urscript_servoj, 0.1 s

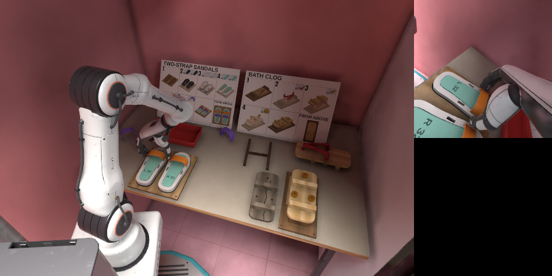R joints 26 15 122 26 68 -144, 478 -61 55, 0 0 -100, 33 94 0, 89, tips 22 11 177, 34 121 178, 9 121 177, -14 57 89, -31 57 81. Torso joints 460. Base. Camera -343 -293 902, 73 0 -68, -3 -100 -4
servoj([0.4553, 0.2546, 2.1218, 0.4493, 1.1925, -2.5216])
rq_move(89)
set_thumb([0.022, 0.011, 0.177])
set_index([0.034, 0.121, 0.178])
set_middle([0.009, 0.121, 0.177])
set_ring([-0.014, 0.057, 0.089])
set_little([-0.031, 0.057, 0.081])
set_torso([0.460])
set_base([0.000, 0.000, 0.0000])

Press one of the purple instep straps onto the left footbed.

rq_move(87)
set_index([0.033, 0.122, 0.178])
set_middle([0.009, 0.122, 0.177])
set_ring([-0.014, 0.057, 0.092])
set_little([-0.031, 0.057, 0.083])
set_base([0.000, 0.000, -0.0003])
